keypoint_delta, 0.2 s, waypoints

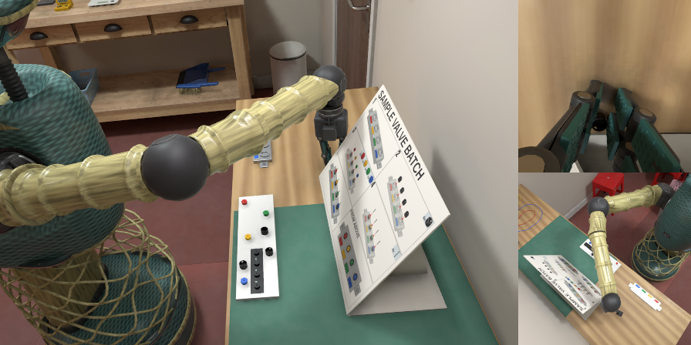R 130 744 928, 5 100 -7, 97 -7 -24, 17. Base. Camera 766, -6 64 77, 99 10 0

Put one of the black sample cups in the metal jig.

R500500500516499495484501503 B500500500
